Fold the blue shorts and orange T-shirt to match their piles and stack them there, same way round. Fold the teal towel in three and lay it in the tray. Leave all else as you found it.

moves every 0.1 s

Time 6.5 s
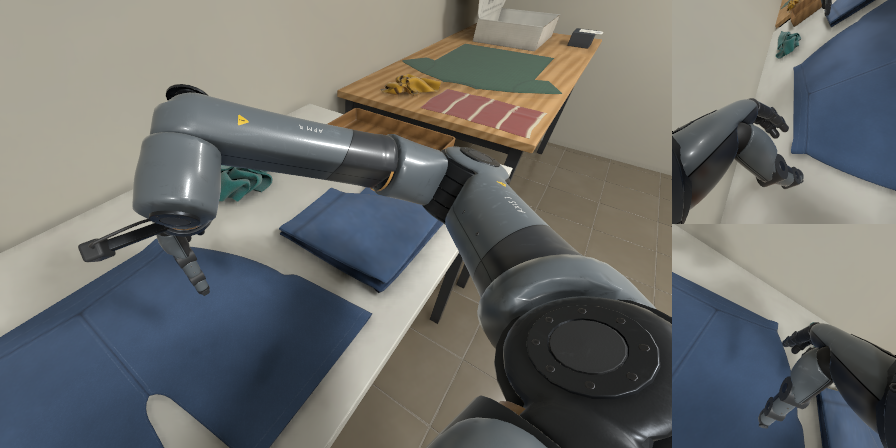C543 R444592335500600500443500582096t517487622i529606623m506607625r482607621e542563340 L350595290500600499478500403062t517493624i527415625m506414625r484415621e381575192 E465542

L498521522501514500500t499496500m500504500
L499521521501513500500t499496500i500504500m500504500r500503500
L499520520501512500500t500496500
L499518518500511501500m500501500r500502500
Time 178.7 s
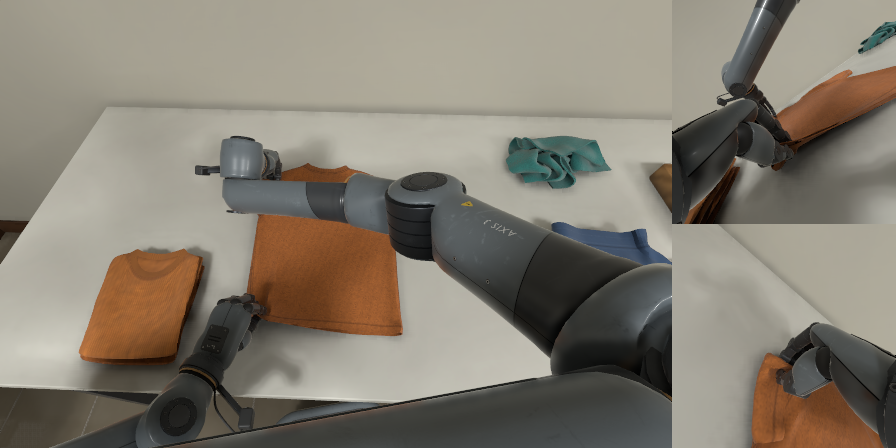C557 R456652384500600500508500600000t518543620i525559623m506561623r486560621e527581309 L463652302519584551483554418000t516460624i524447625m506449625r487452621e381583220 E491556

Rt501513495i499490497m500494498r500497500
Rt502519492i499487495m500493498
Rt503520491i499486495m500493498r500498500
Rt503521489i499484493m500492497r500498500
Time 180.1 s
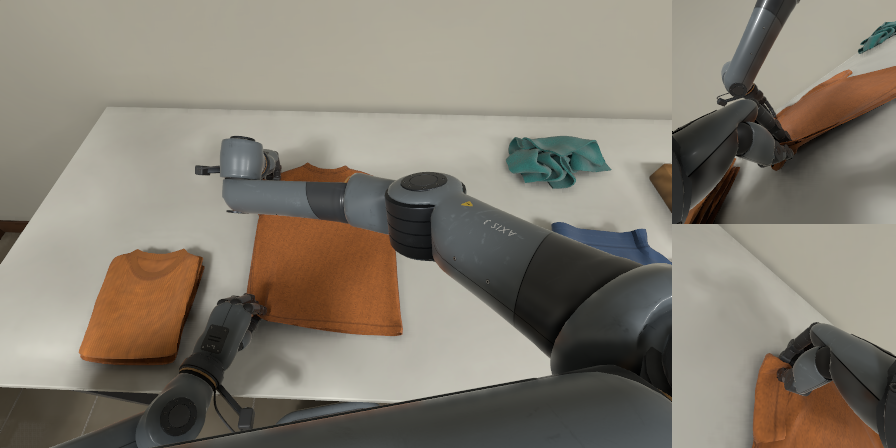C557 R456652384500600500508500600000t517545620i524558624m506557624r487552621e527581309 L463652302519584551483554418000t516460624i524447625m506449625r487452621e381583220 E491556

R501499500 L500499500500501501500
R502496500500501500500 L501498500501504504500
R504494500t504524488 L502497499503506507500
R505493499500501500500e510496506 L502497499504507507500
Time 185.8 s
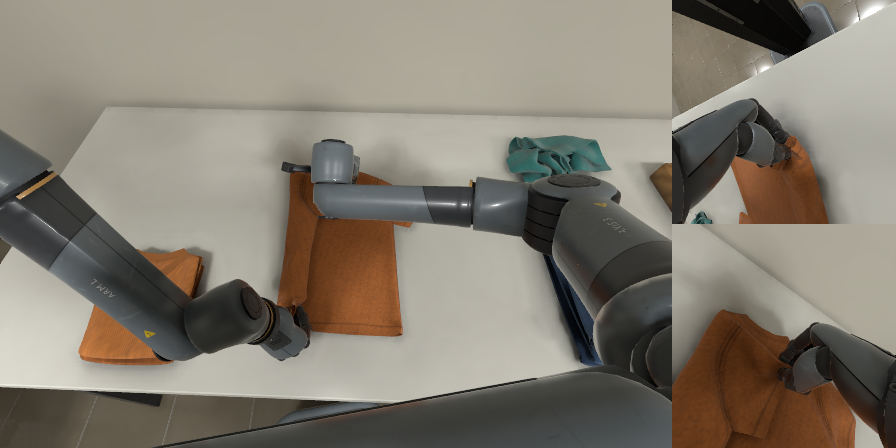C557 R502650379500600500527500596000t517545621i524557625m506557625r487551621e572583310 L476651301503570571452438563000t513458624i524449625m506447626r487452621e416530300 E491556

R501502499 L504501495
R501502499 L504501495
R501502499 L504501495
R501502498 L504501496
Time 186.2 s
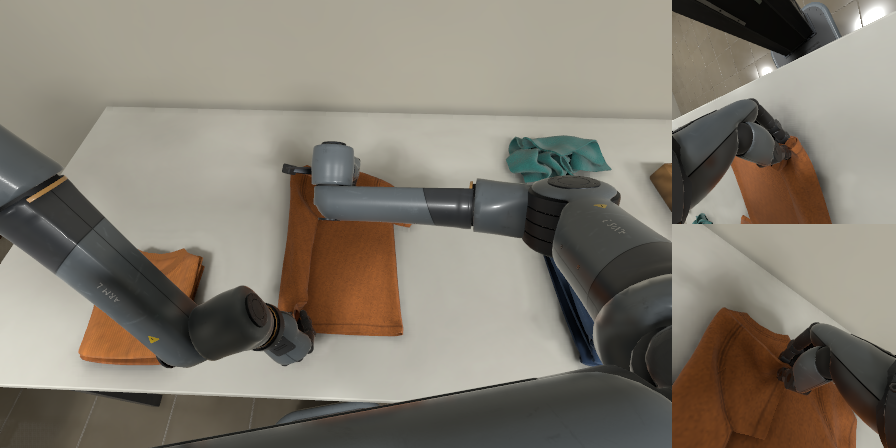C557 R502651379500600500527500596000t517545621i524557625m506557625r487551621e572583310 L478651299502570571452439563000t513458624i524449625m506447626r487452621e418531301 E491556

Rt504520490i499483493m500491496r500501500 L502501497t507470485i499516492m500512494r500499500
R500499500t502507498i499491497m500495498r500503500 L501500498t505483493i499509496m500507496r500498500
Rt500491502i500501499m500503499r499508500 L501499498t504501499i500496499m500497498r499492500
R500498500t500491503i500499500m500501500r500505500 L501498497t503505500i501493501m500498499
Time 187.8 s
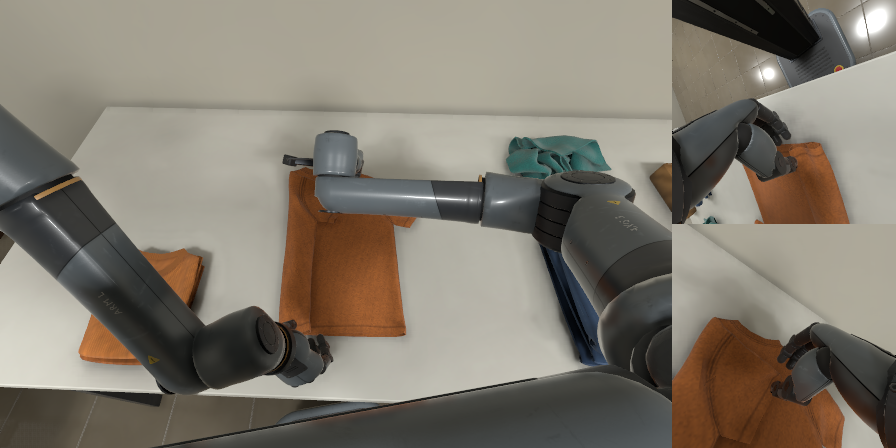C557 R503644378500600500527500596030t517524623i526570624m506570624r485570621e575581310 L483645290503570571452439563028t517475623i526431625m506431625r485431621e423529302 E491556

R502492500 L504493494
R501496500 L501497497
hold
L500500500
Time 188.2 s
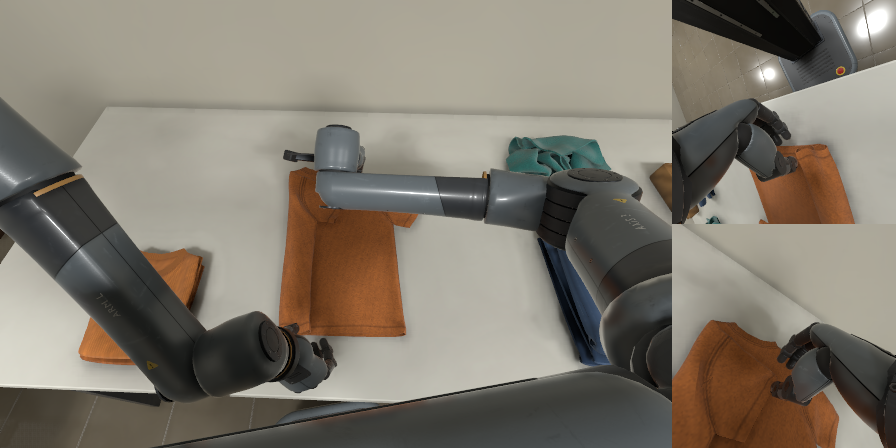C557 R504642378500600500527500596030t517524623i526570624m506570625r485570621e576580310 L484643288503570571452439563028t517475623i526431625m506430625r485431621e424528303 E491556

hold
R503498500500497500500 L503499501499498500500
R507496499500492500500e513491499 L506496502497496499500
R511495498500489500500 L508495502495494499500
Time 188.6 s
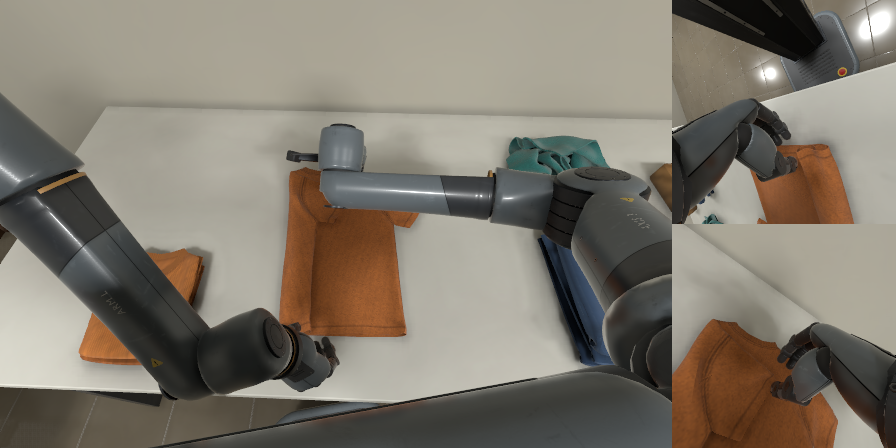C557 R505641378500600500522500598030t517524623i526570624m506570625r485570621e579579310 L486643289501572569450440563028t517475623i526431625m506430625r485431621e424527302 E491556

R511494498500488500500 L509495502495493499500
R511495498500487500500 L509495502495493499500
R511495498500487500500 L509495502494494498500
R512495498500487500500 L510496503494493498500
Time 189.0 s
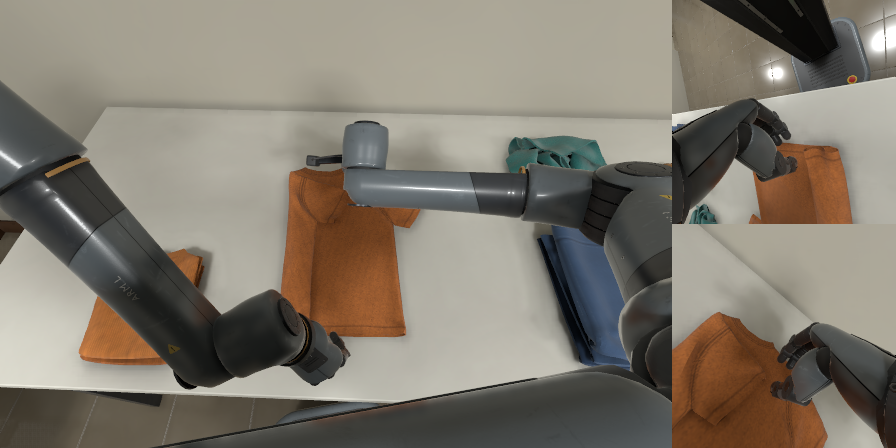C557 R510639377500600500503500600030t517524623i526570624m506570625r485570621e587575308 L489641290496578563442446562028t517475623i526431625m506430625r485431621e425524302 E491556

R512495498500486500500 L510496503494492499500
R513496498500485500500 L511496503494493499500
R514496499500485500500 L511496504494493498500
R513496499500485500500 L512496503494492498500
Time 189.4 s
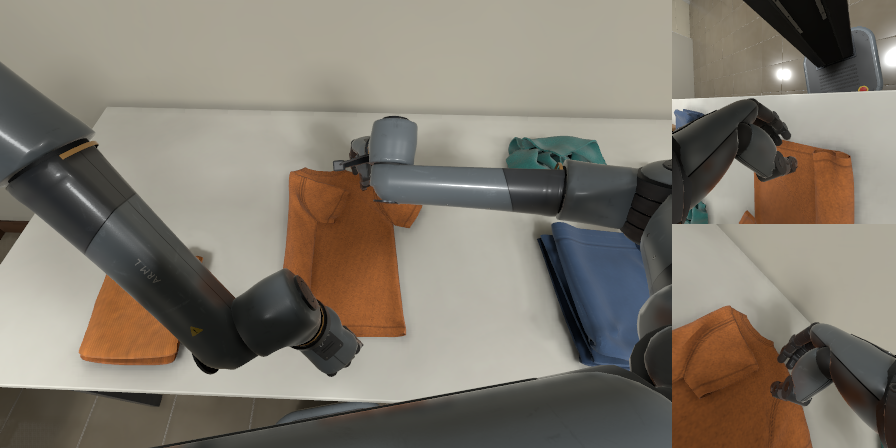C557 R515637377500600501483499599030t517524623i526570624m506570625r485570621e595570304 L493640291491582556435452560028t517475623i526431625m506430625r485431621e428522302 E491556

R512496498499485500500 L511497503494491498500
R513497498499485500500e514483494 L511498504494492498500
R514498498500484500500e514481494 L512498504493492498500
R514499497500484500500 L513498504493491499500
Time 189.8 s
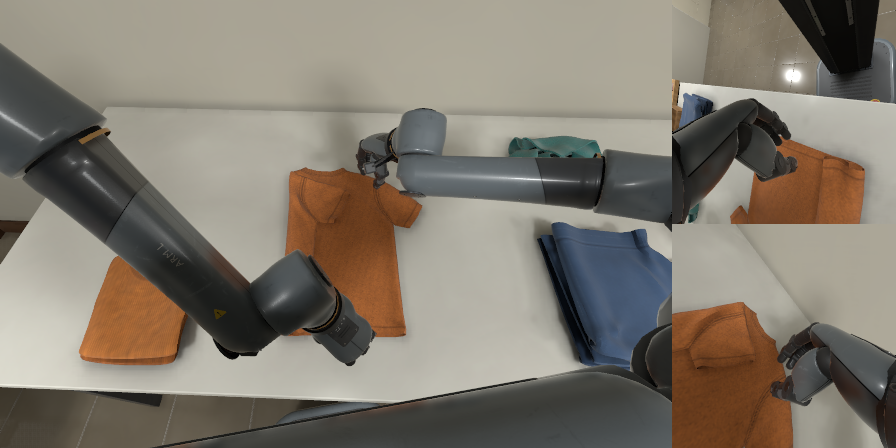C557 R521636376501600500458500591030t517524623i526570624m506570625r485570621e602563302 L499638292486588545426461554028t517475623i526431625m506430625r485431621e431521302 E491556

R513499498500484500500 L513498504493491499500
R513499498500483500500 L513498504493492498500
R513499498499483500500 L513499504493492498500
R513499498499484500500 L512499505494491497500
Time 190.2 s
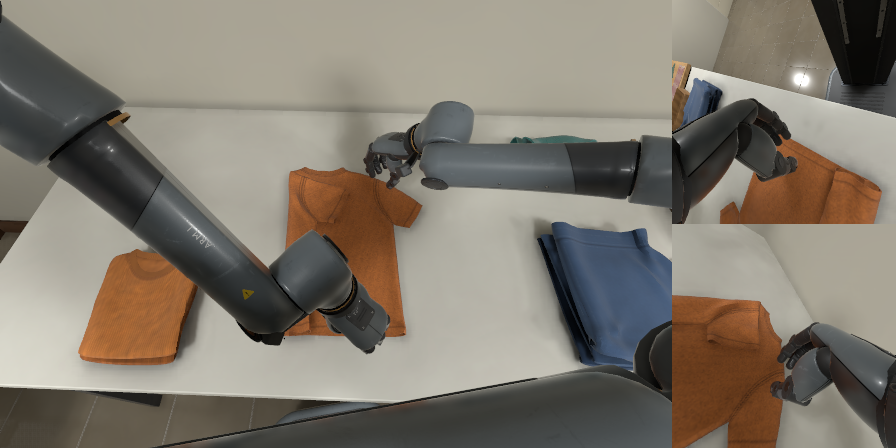C557 R527635375500600500436500577030t517524623i526570624m506570625r485570621e605556300 L505638294483593533418468548028t517475623i526431625m506430625r485431621e435519303 E491556

R513501498500484500500 L512500505495491496500t500501500
R513502498500483500500 L512501505495491496500
R513502498500484500500 L512501504495491496500
R513502497500484500500 L513501504496491495500
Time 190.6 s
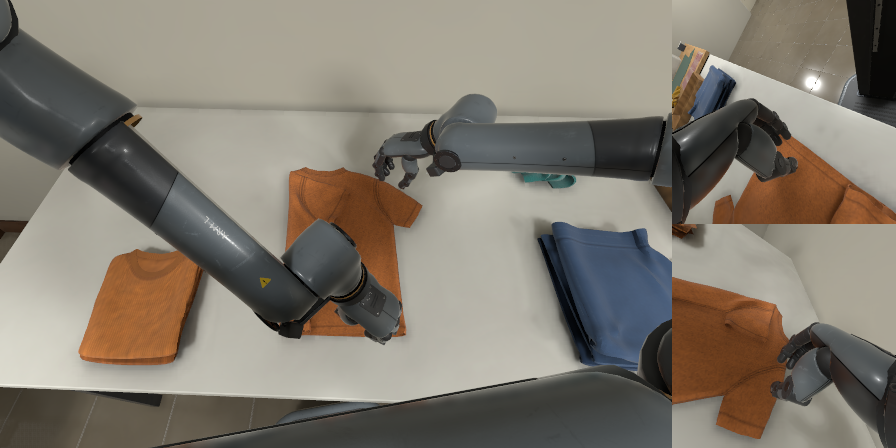C557 R533636374500600501419500559030t517524623i526570624m506570625r485570621e606550300 L510638295484596523410477538029t517476623i526431625m506430625r485431621e434523304 E491556

R512503497500484500500t500499500r500501500 L513502504496491495500i500499500r500499500
R511504498500484500500 L512503505495491495500
R511506497499484499500 L512503504495492495500
R511506497499485500500 L512504504496492496500
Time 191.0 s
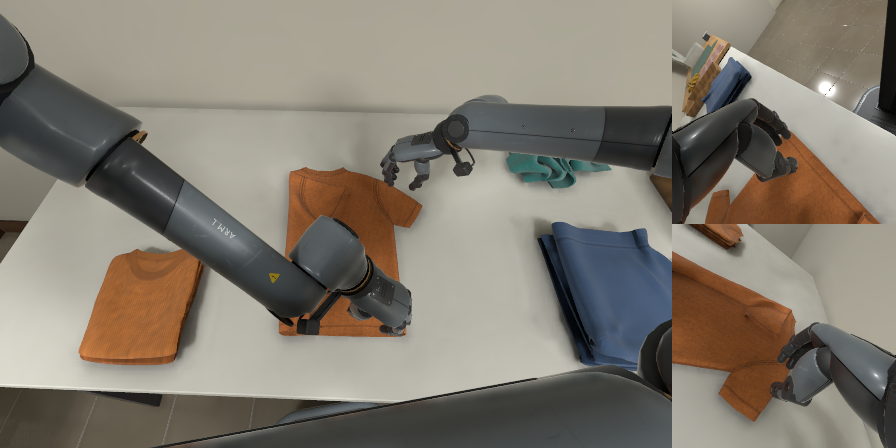C557 R538638373500600501408500538031t517523623i526570624m506570625r485571621e606551300 L516639297489598514405486527029t517476623i526430625m506430625r485430621e430531305 E491556

R510506497500485500500 L512504504496492496500t500501500m500499500
R510506498500485500500e497506502 L511504504496492496500
R510506498500486500500e496506503 L511504504496492496500
R509506498500487500500e496507503 L511505505497492496500
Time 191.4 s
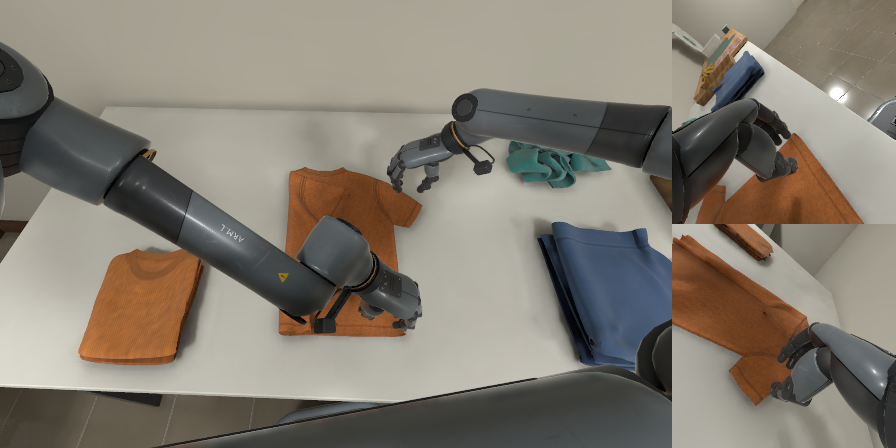C557 R543640372500600501401500517031t517523623i526570624m506570625r485571621e605554301 L522641298494600506401493515030t517477623i526430625m506430625r485430621e428540305 E491556

R509507498500487500500 L510505504497493496500i500499500r500499500
R509507498500488500500 L510505503496494496500
R508507498500489500500 L510505503496494496500
R506504499500492500500 L507503502498495498500
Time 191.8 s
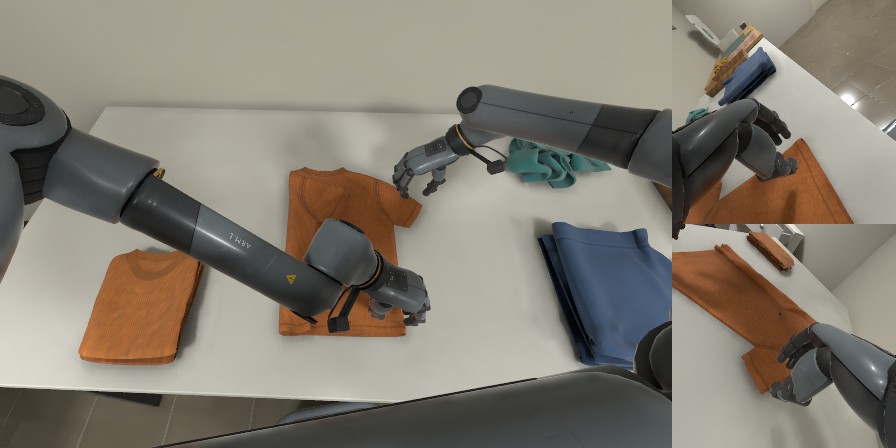C557 R547643371499600501400499498031t517523623i526570624m506570625r485571621e603557302 L526644299499600500400499505031t517477623i526429625m506429625r485429621e426548305 E491556

L502501501
hold
hold
R500505499500500499500 L501505500500500499500
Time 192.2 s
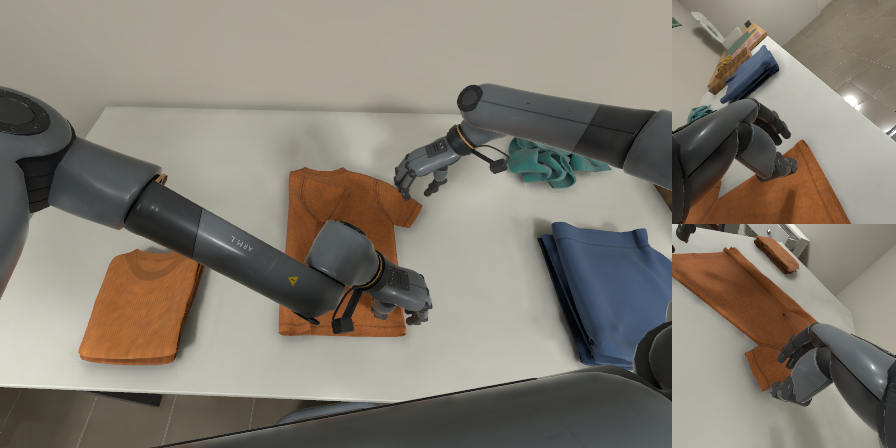C557 R547644371499600500400499495031t517523623i526570624m506570625r485571621e602558302 L527644300499600500400499503031t517477623i526429625m506429625r485429621e426550305 E491556

R501510498 L503510500
R502513498 L504513500
R502514498 L504514500
R501513497 L503514499
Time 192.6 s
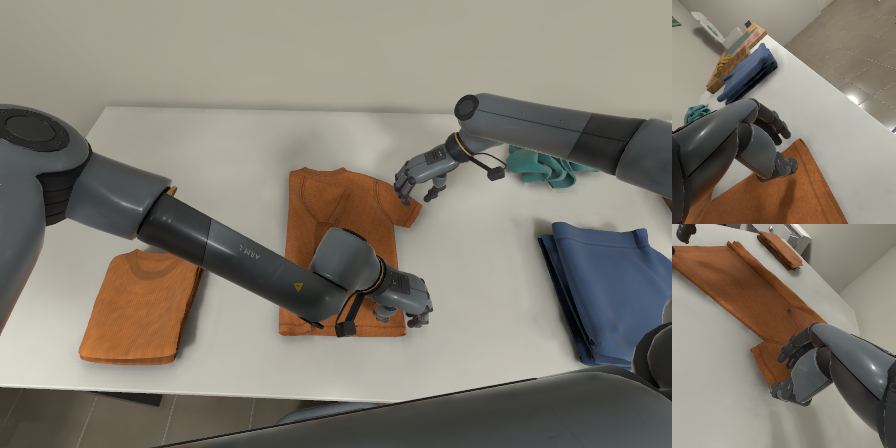C557 R548649370500600500400500495031t517523623i526570624m506570625r485571621e602561302 L529649300500600500400500503031t517477623i526429625m506429625r485429621e427555304 E491556

R501511497 L502512500
R500506498499499499500 L501507500
hold
R500500500500500500500 L500500499
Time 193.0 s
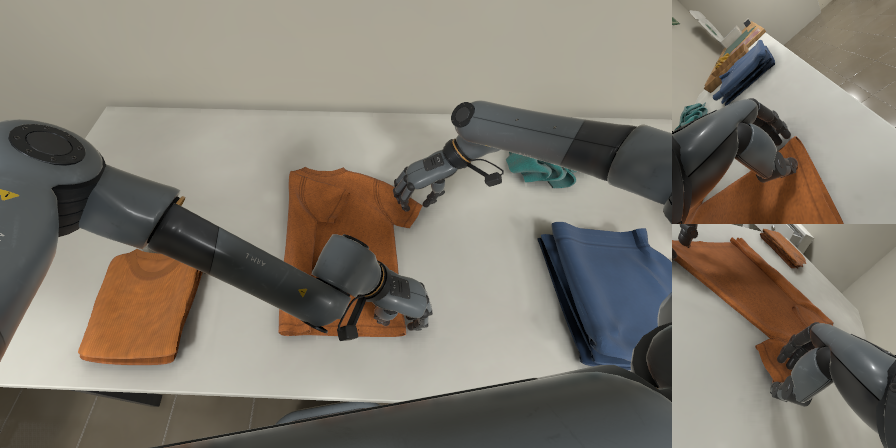C557 R548652369501600499400501494031t517523623i526570624m506570625r485571621e601562303 L529653300500600500400500503031t517477623i526429625m506429625r485429621e428558304 E491556

hold
hold
hold
hold
L500501500
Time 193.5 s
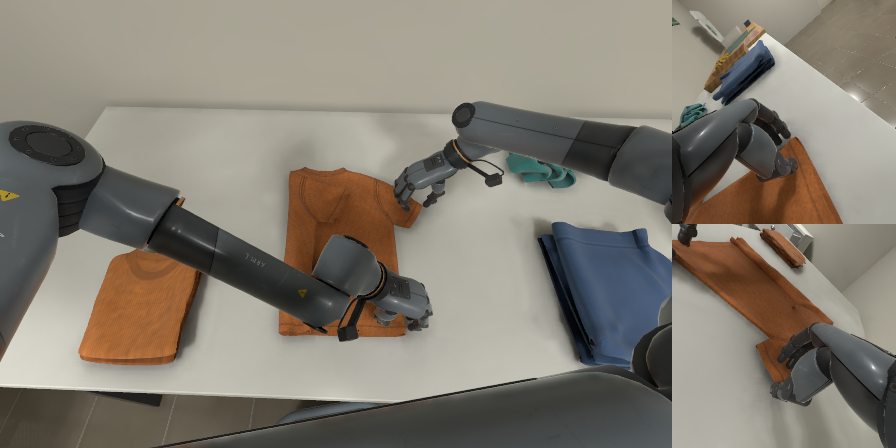C557 R548652369501600500400501495031t517523623i526570624m506570625r485571621e601562302 L529653299500600500400500503031t517477623i526429625m506429625r485429621e428559304 E491556

R500502500 L500502500
R500503500 L500503500
R500503500t500502500i500499500m500499500r500498500 L500503500t500499500i500502500m500502500r500502500
R500503500t501507499i500497499m500498499r501494500 L500502500t500496500i500503500
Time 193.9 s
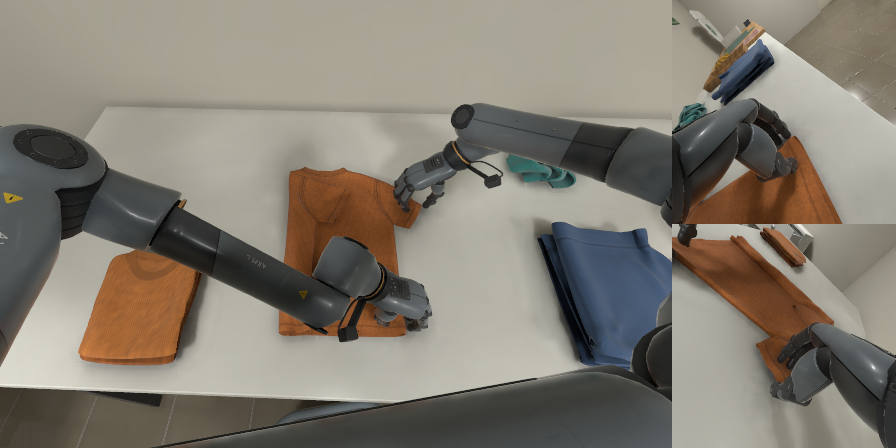C557 R548653369501600500400501495029t517524623i526570624m506570624r485570621e600563303 L529654300500600500400500504030t517476623i526430625m506430625r485430621e428560304 E491556

R500503500t501515497i499492499m500496499 L500502500t500499500i500502500m500501500
R500503500t502520495i499489498m500494499r500496500 L500503500
R500503500t501513496i499493498r500497500 L500503500
Rt500503500i500497500m500497500r500496500 L500503500
